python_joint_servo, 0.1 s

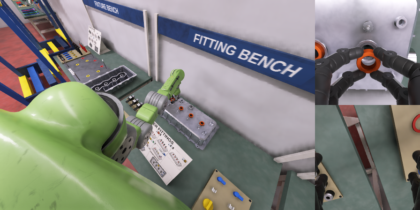R joints 78 -50 89 73 121 147 -22, 147 -494 168, 0 0 -100, 42 91 0, 126, tips 18 -74 147, 18 74 147, -18 74 147, -18 -74 147. L joints 11 32 43 14 34 -108 -74, 638 302 107, 0 0 -100, 13 99 0, 13, tips 19 15 145, 18 -13 144, -18 -10 144, -18 12 144. Torso joints 841. Base. Head 38 53. Camera 91 46 806, 47 37 -80, 61 -79 0
right.servo_j([1.355, -0.865, 1.548, 1.278, 2.111, 2.561, -0.378])
right.gripper.move(0.126)
right.move_thumb(0.018, -0.074, 0.147)
right.move_index(0.018, 0.074, 0.147)
right.move_middle(-0.018, 0.074, 0.147)
right.move_ring(-0.018, -0.074, 0.147)
left.servo_j([0.185, 0.561, 0.746, 0.242, 0.597, -1.877, -1.291])
left.gripper.move(0.013)
left.move_thumb(0.019, 0.015, 0.145)
left.move_index(0.018, -0.013, 0.144)
left.move_middle(-0.018, -0.010, 0.144)
left.move_ring(-0.018, 0.012, 0.144)
torso.move(0.841)
base.move(0.000, 0.000, 0.000)
head.move(0.662, 0.925)

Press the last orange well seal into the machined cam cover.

right.servo_j([1.355, -0.864, 1.548, 1.278, 2.110, 2.561, -0.377])
left.servo_j([0.183, 0.575, 0.696, 0.248, 0.577, -1.835, -1.310])
left.gripper.move(0.000)
left.move_thumb(0.017, -0.002, 0.137)
left.move_index(0.022, 0.013, 0.130)
left.move_middle(-0.014, 0.008, 0.135)
left.move_ring(-0.014, -0.010, 0.132)
head.move(0.659, 0.924)
